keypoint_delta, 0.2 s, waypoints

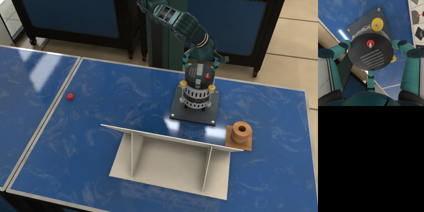R 145 789 794, 1 100 0, -95 0 -32, 104, tips 0 -61 153, 52 30 152, -52 30 152. Base. Camera 981, -1 78 63, 100 1 0

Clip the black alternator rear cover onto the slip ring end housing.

R500508501485501495513500505t500539493i452465483m547468484 B500500500
